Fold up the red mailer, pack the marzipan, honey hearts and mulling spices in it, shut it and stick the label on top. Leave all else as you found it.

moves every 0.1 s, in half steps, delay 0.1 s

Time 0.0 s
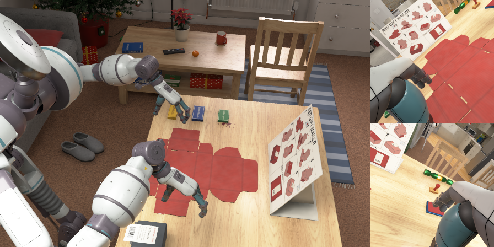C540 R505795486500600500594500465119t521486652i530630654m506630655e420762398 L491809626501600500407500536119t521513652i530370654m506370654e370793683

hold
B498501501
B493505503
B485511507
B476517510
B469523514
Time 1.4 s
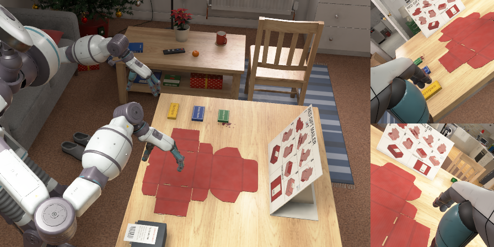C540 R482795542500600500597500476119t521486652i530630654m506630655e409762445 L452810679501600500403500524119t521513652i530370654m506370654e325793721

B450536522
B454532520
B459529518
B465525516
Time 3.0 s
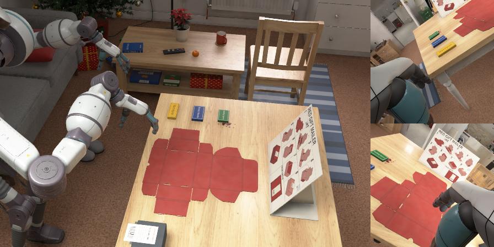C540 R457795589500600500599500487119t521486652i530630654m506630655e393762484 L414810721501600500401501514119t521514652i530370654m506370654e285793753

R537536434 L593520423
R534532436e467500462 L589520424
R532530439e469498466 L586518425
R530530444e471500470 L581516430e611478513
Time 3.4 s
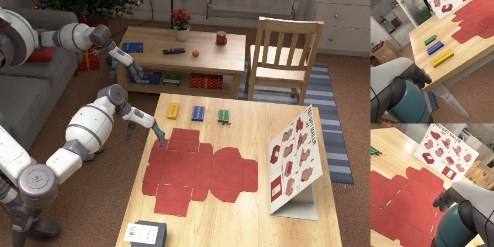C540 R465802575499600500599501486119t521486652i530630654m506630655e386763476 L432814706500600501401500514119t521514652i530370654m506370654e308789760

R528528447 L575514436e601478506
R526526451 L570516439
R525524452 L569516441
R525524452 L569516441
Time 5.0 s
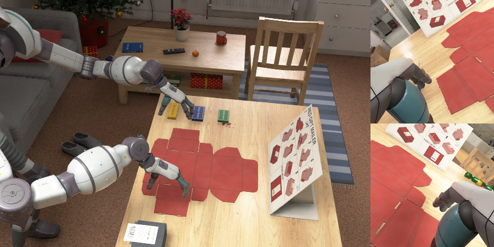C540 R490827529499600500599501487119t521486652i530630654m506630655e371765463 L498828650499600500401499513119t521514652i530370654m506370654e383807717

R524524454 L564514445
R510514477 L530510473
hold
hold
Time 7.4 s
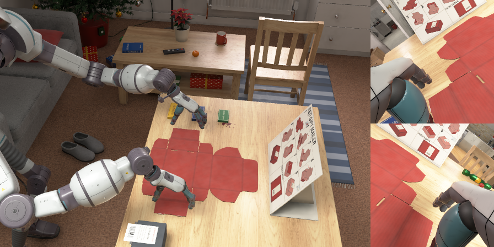C540 R495831520500600500599500486119t521486652i530630654m506630655e365795477 L511831639500600500401500513119t521514652i530370654m506370654e392807704

Re495562561
Re497560565
Re498556569
Re500552574
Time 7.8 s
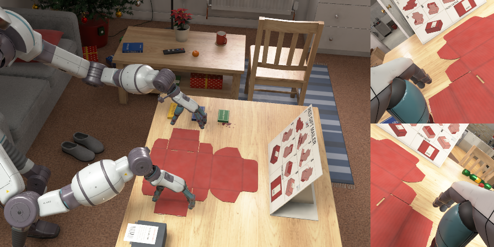C540 R495831520500600501599500486119t521486652i530630654m506630655e364807489 L511831639500600500401500513119t521514652i530370654m506370654e392807704

Re503548576
Re504544581
Re506540585
Re509536587
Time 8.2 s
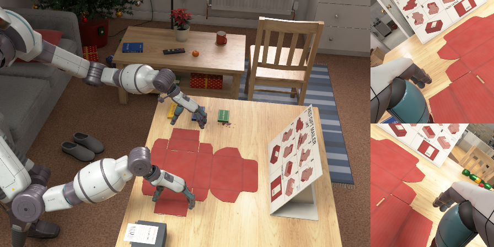C540 R495831520500600501599500486119t521486652i530630654m506630655e364817504 L511831639500600500401500513119t521514652i530370654m506370654e392807704

Re512528584
R500500503e508518556
Re504506525
hold
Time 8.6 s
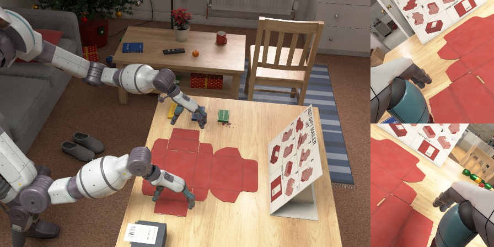C540 R495831520500600501599500486119t521486652i530630654m506630655e365823519 L511831639500600500401500513119t521514652i530370654m506370654e392807704

hold
hold
hold
Lt504498501i500498499
Lt538475503i502488495m500491499
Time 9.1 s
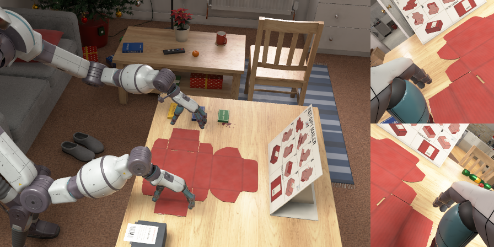C540 R495831520500600500599500486119t521486652i530630654m506630655e365823520 L511831639500600500401500513119t521514652i530370654m506370654e392807704

Lt569438489i504470484m500478495
Lt569404464i506462474m500459486
Lt528391444i506466472m501453475
Lt485413449i504480481m501465477
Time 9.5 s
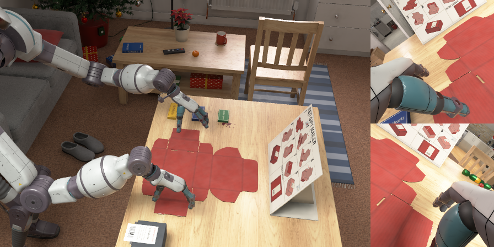C540 R495831520500600500599500486119t521486652i530630654m506630655e365823520 L511831639500600500401500513094t589460643i534343640m506347650e392807704

Li502491490
Lt484485493i501499499m500498498
Lt494502506i501509509m500521515
Lt492514516i502518516m500590525
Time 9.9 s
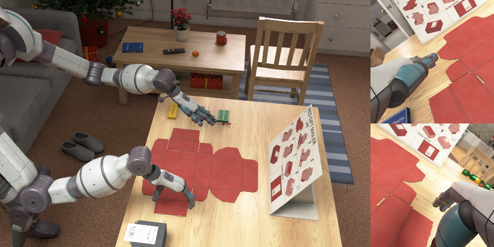C540 R495831520500600500599500486119t521486652i530630654m506630655e365823520 L511831639500600500401500513036t577375593i538324621m506313628e392807704

Lt482520520i502531524m501630481
Lt470523516i502526518m501608437
Lt476514509m501551434
Lt486508502i500512505
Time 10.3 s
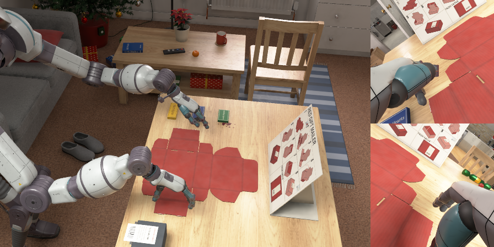C540 R495831520500600500599500486119t521486652i530630654m506630655e365823520 L511831639500600500401500513000t559394615i540352644m507442619e392807704

Lt497504500i500507503m500501492
Lt499504500m500499493
Rt504502501i500502499
Rt538525503i501512495m500509499
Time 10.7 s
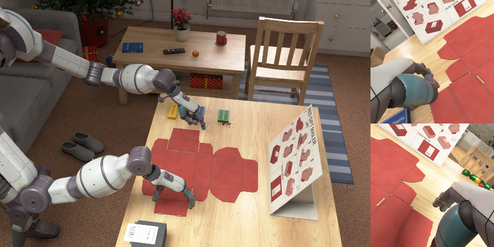C540 R495831520500600500599500486119t521486652i530630654m506630655e365823520 L511831639500600500401500513000t545402616i540363649m507451584e392807704

Rt569562489i504530484m500522495 Lm500500499
Rt569596464i506538474m500541486
Rt528609444i506534473m501547475
Rt486587449i504520481m501535477
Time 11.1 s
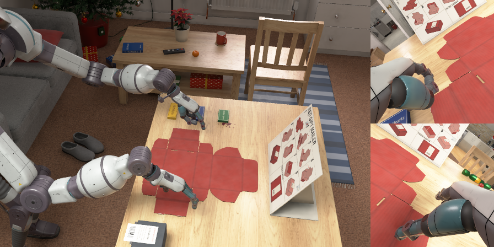C540 R495831520500600500599500486094t589540643i533656640m506653650e365823520 L511831639500600500401500513000t544404617i540364650m507450580e392807704

Rt471549470
Rt484515493i501503497m500502498
Rt495496507i502492507m500478516
Rt492486517i503481516m500410525
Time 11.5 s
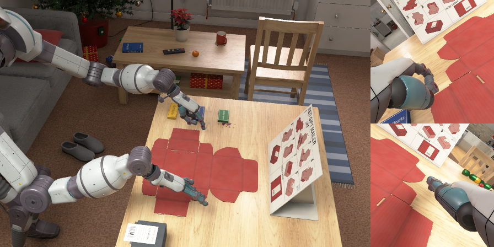C540 R495831520500600500599500486035t577625593i537674624m506687628e365823520 L511831639500600500401500513000t544404617i540364650m507450580e392807704

Rt481480520i503467523m501370481
Rt470478515i502475516m501393437
Rt474486508i501485508m501449434
Rt487491503i500491504
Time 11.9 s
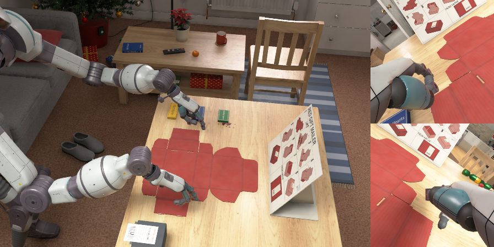C540 R495831520500600500599500486000t558606615i540645646m507558620e365823520 L511831639500600500401500513000t544404617i540364650m507450580e392807704

Rt496496500m500499492
Rt500497501m500501493
R501506499m500501494 L501506499
R504518498t499498501 L504518498
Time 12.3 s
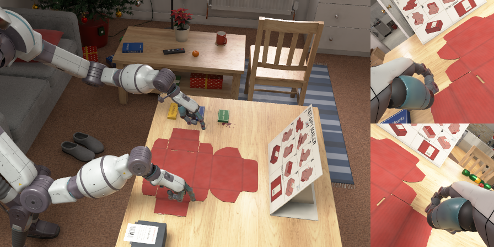C540 R495831520500600500599500486000t545597617i540636650m507549584e365823520 L511831639500600500401500513000t544404617i540364650m507450580e392807704

R507530498t500499500 L507530498
R510536498 L508534500
R510534495500498500500 L508534500
R508534497 L507532501
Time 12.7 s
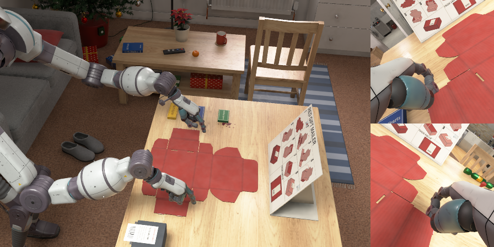C540 R496836520500600500599500486000t544596617i540636650m507550580e365824520 L512836638500600500401500513000t544404617i540364650m507450580e392808703

R507530498 L506530500
R503526500e494500492 L503524500
R501520499e492498485 L501522499
R500518497e492500488 L500518500
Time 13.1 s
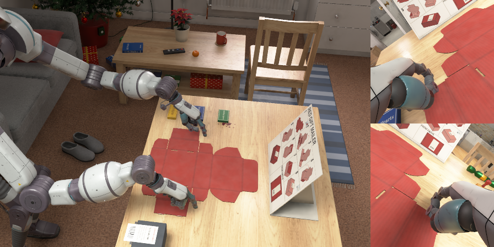C540 R498842520500600500599500487000t544596617i540636650m507550580e364824520 L513842639500600500401500513000t544404617i540364650m507450580e391810701

R500518500 L499516499
hold
L500502500
hold
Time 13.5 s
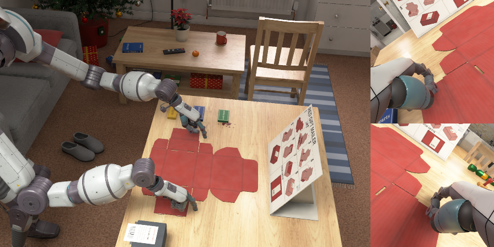C540 R498845519500600500599500487000t544596617i540636650m507550580e363824518 L513844638500600500401500513000t544404617i540364650m507450580e390810701

hold
R486504506 L487504505i500501500
R469504510 L471506508
R451506512 L451506512
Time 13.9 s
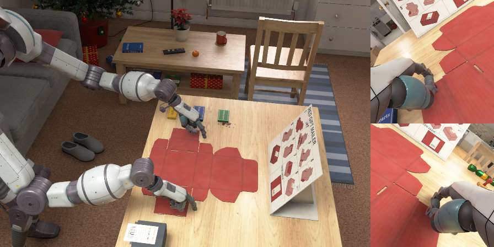C540 R496845520501600500599499487000t544596617i540637649m507550580e362825518 L512845639500600500401501513000t544404617i541362649m507450580e390811702

R440504512 L440504512i499503501
R430504511i499498501 L430504514i499504502
R423504510i499497501 L423504513
R420504510i499496501 L417504513e448508547
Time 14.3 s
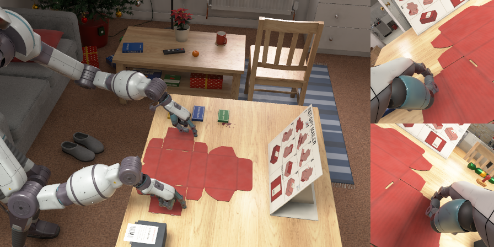C540 R484845522501600500599499487000t544596617i540638649m507550580e352830518 L500845641501600499401501513000t544404617i540362649m507450580e382814708

R418504512 L416504512i500505502e449506546
R418502512i500496502 L417504513e451504544
R417504510 L418504512i500505502
R417504510i500496502 L417504513
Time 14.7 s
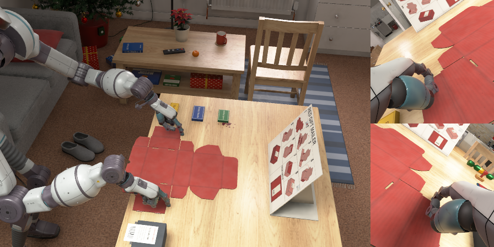C540 R468845525502600500599498487000t544596617i540637649m507550580e339835517 L484845643502600499401502513000t544404617i540363649m507450580e371816717

R423504510 L420504510
R449504508 L447504508
Ri500495501
R500504500 Li499504501
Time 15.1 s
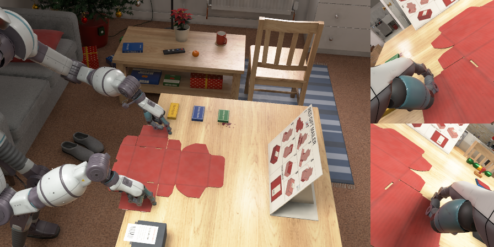C540 R455845526502600500599498487000t544596617i540636650m507550580e326839516 L471845645502600499401502513000t544404617i540364650m507450580e360816724

hold
hold
R482472505501496499500 L505476488503510506500
R464444510503490491500 L513450474506520508500
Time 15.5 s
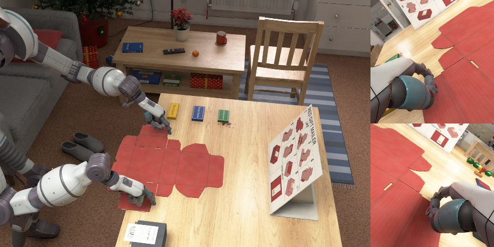C540 R455845526501600500599499487000t544596617i540635650m507550580e326839516 L471845645501600499401501514000t544404617i540365650m507450580e360816725

R441450516506484481500i500500501 L523448461506528508500i500501500
R424486523509482476500i500503500 L524474454507534510500i501497499
R413510526510482471500i500503499 L525490452507536510500
R413514526509480470500 L527490454506538508500
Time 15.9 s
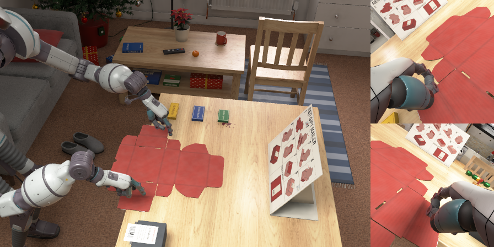C540 R443838530515599505599485497000t544596617i540635650m507550580e313840514 L475837637496600505406494534000t544404617i540366650m507450580e371812722

R413516526509480470500 L525492455506538508500
R413516526509480470500 L524494454506538508500
R416518529510482468500 L524492454506536508500
R419522534509484467500 L524494454506536508500
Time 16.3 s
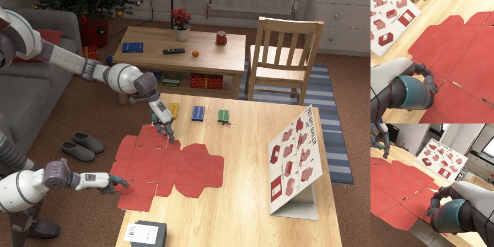C540 R427840536533593513593465509000t544596617i540636649m507550580e283839513 L480836629492599511418487556000t544404617i540364650m507450580e383808715

R431530545507488466500e367462513 L524494454506536508500
R443538559503492465500e385466527 L525494455506536508500
R455544570501496463500e405470535 L525494455506538508500
R460548572500500462500e423474530 L527494454506538508500
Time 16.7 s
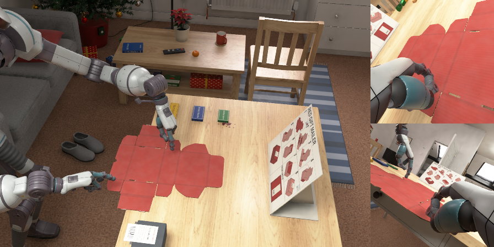C540 R415846546553583519582444514000t544596617i540636649m507550580e257832515 L485834620490598518436479574000t544404617i540364650m507450580e394804707

R465550574500502462500e441476516 L525492452506536508500
R466552575500502462500 L524496451507536510500
R473556576500500465500 L525508452507536507500
R483570574499500472500 L521526457507534507500
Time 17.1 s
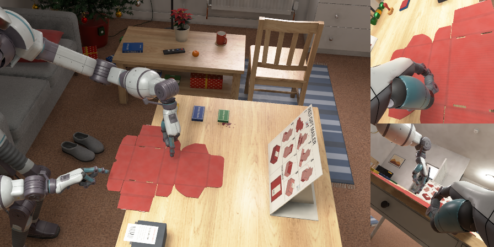C540 R409855560573566518565425513000t544596617i540636649m507550580e244827520 L490833611489596526459472587000t544404617i540364650m507450580e405798695

R504580566501500482500 L513532471504520504500
R523578557e550530511 L507524490501508501500
R538550538500498497500e553530508 L501522501
R547518519e547526511 L499526501
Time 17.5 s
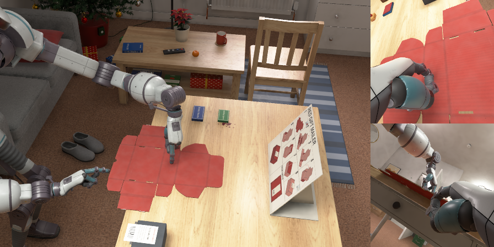C540 R411869573580557518556418513000t544596617i540636649m507550580e248831522 L492838606491595529471469591000t544404617i541364650m507450580e410796687

R553498508e543522515 L499526501i499499500
R553488505e537520516
R534460504e514512521
R516424501e490504526 Li500497499
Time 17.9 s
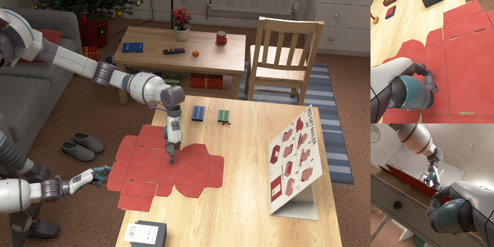C540 R420868575580557518556418514000t544596617i540636649m507550580e257835524 L492838606492596526471473592000t544404617i540366650m507450580e409797688

R508404500e483500533
R515402498i500501500 Li499495498
R527406498
R535408494
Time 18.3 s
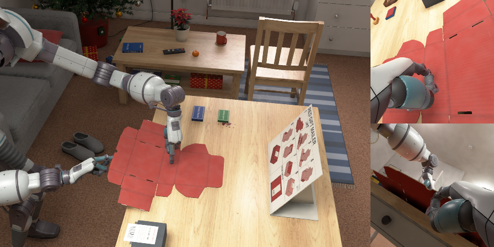C540 R422850575580558518556418514000t544596617i540635650m507550580e256836531 L492838606492596525471473592000t544404617i540366650m507450580e408797688

R545412493i500502499e537522545 Li500495498
R553416492e551526548
R562422492i500503499e565528544
R569428490i500504499e579526535
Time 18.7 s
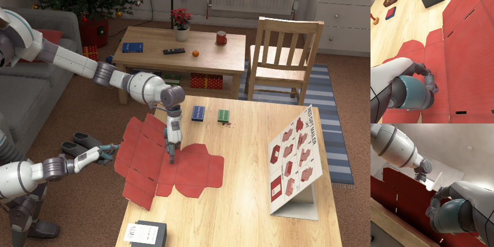C540 R431832574580558518556418514000t544596617i540634650m507550580e262840539 L492838606492596525471473592000t544404617i540365650m507450580e408797688

R576436489e590524529 Li500495499
R576446489i500504499e591522522
R553468492e561514513 Li500494498
Ri500503498e524504506
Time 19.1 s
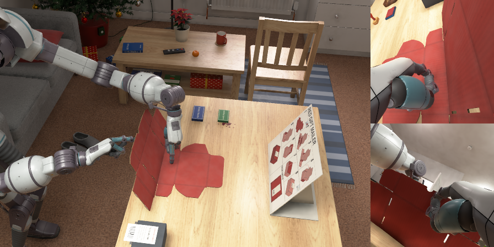C540 R445820572580558518556418514000t544596617i540637650m507550580e279845544 L492838606492596525471473592000t544404617i540366651m507450580e409797688

R504500498 Li500493497
Ri500501499
hold
Li500493497
hold
R507504498i501500500
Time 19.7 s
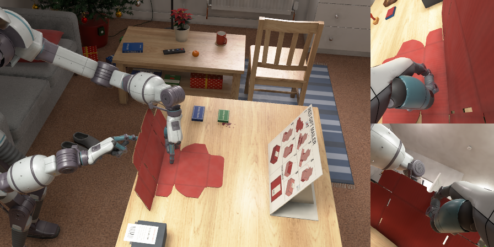C540 R446819572580557518556418514000t544596617i540638649m507550580e282845545 L492838606492596525471473592000t544404617i540365650m507450580e408797688

R508506497i500499500 Li500492497
R508506497
hold
hold
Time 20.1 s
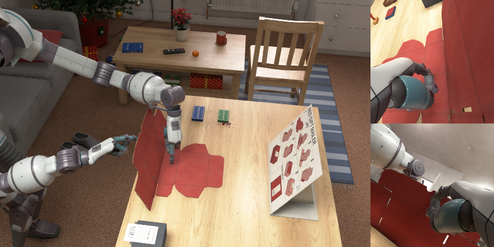C540 R447819572580557518555418514000t544596617i541636649m507550580e283846545 L492838606492596526471473592000t544404617i540365650m507450580e408797688

R468528503i499500501
R434556507i499499501
R415580509i499500501 Li499492497
R424584509
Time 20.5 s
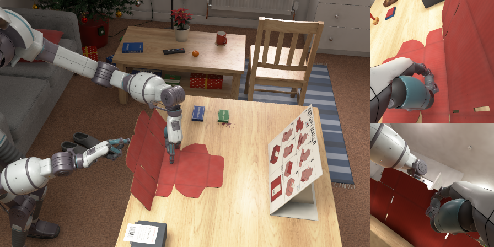C540 R438826573580557518556418514000t544596617i540636650m507550580e275844543 L492838606492596525471473592000t544404617i540364650m507450580e409797688

R435594508
R447602508i500501499 L500516497509496503500
R459608506i500500499 L490486493506492500500
R462604500500500503500 L477458490504484496500
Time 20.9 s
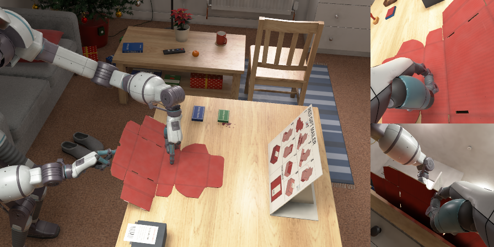C540 R425845574580557518555418514000t544596617i540636650m507550580e259838534 L492838606491596525470473592000t544404617i540361649m507450580e408797688

R441566484500500511500 L461456486497476489500i500502501
R412522468499498518500 L446484485491470486500i501506502
R406488448500498527500 L436510484487468485500
R418474432500498530500 L440514482485466484500i500504501
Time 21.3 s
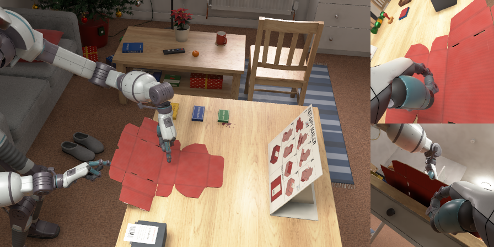C540 R412856570575564519562423514000t544596617i540636649m507550580e249832527 L484833602495598520454479586000t544404617i540361649m507450580e404801693

R447458416503498532500 L444516481484466485500
R468450405505498532500 L445518479484466485500
R482442399505498532500e499478439 L444518478484468485500
R485442399505498532500e510478425 L443518480485468484500
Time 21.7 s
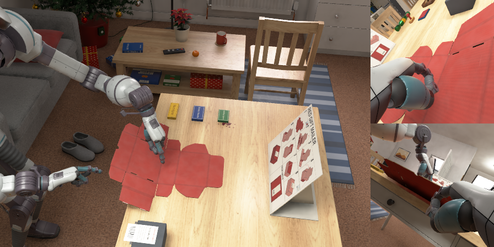C540 R401848553559578522577438513000t544596617i540636649m507550580e238824520 L473836598502600509433495574000t544404617i540364649m507450580e391811699

R489440400507498534500e526478410 L443516480485466484500
R501440405508498535500e543478398 L443516480485466484500
R527446421511500535500 L443518480485468484500
R553452440517500535500 L443518480485468484500e417552486
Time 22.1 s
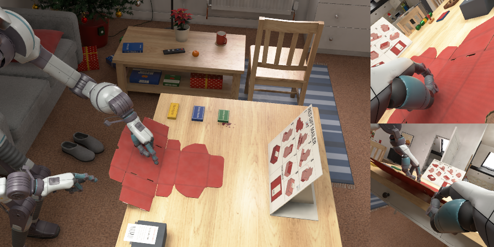C540 R399837534539588527589456512000t544596617i540636649m507550580e242819502 L462839593512599500418510556000t544404617i540364649m507450580e376822700

R573460459520502535500 L441518478485466484500e413554476
R582460470520502535500 L441520478485466484500
R585462473520504535500 L444536478487470485500
R585464473521504533500 L451556482490474488500
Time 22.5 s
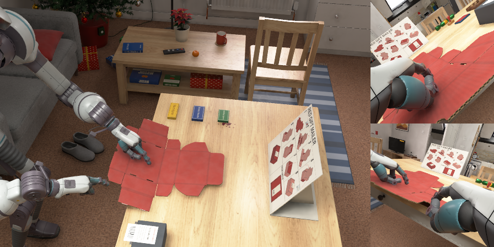C540 R412828527518590539597478507000t544596617i540636649m507550580e267820485 L451842589524597493410525534000t544404617i540364649m507450580e358833695

R591472478521504533500 L470554488494484492500
R600484486522506532500e646498478 L488542495
R609500497522508532500e644506500 L500530500
R615514506521510530500e641510519 L501530501
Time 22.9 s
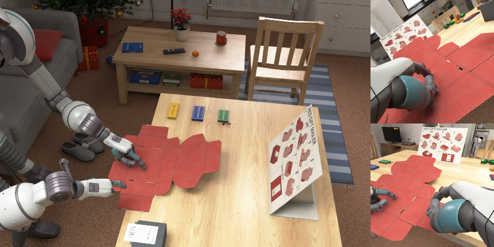C540 R430824524499585552600500502000t544596617i540636649m507550580e296819475 L446851586530595492408531525000t544404617i540363649m507450580e344839691

R616520510519512529500 L500526503501500501500
R618522508521512528500 L501520501i501503502
R619522507519512523500 Li500503502
R619520504516512521500 Li500505502
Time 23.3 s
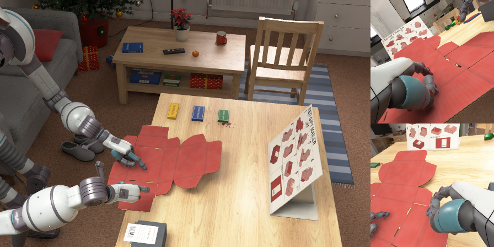C540 R452826526485574565598521497000t544596617i540636649m507550580e324820480 L445852587533594491409534524000t544404617i540359647m507450580e341839691

R616518504516512518500 Li500507503
R618516503516512515500 Li500508504
R618516503515512514500
R616516504513512512500 Lt500501501i500510504
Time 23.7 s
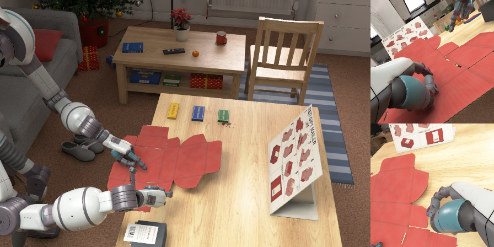C540 R476829528481563575594535494000t544596617i540636649m507550580e348817488 L446852587533594490409534524000t544404617i540359648m507450580e341839692

R608526521513510512500 Li500508503
R593534535510510510500 Li500509503
R558528532506506505500 Li500510504
R523514513 Li499511504
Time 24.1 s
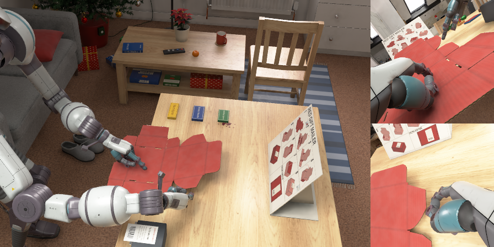C540 R496833533480554581589544493000t544596617i540636649m507550580e368810498 L446852587533594490409535524000t544404617i541360648m507450580e341839692

Li499512504
Li499512504
R501504499499502499500 Li499513505
R503498514500500500500 L501520501i499514505
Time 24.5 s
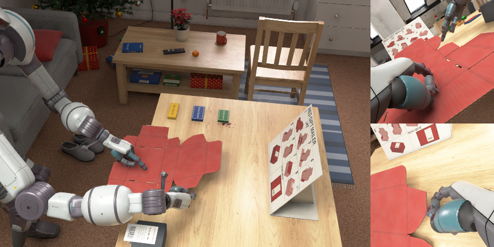C540 R496833533481554582590544492000t544596617i540636649m507550580e371809500 L446852586533594490409535524000t544404617i541361648m507450580e341839692

R504490539503496500500 L500524500i499515505
R497466544506488500500
R481434521508480500500 L501524501i499515505
R459408494510474498500 L501524501i498516505
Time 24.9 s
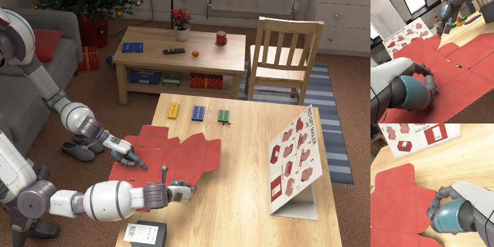C540 R496829540477553582590544497000t544596617i539636649m507550580e372810502 L446852586534593490410536524000t544404617i541361648m507450580e341840691

R441406487507470498500 Li498517505
R426416491503470497500i501499501
R414426496498470496500 Li498517505
R400444500495470493500 Li498518505
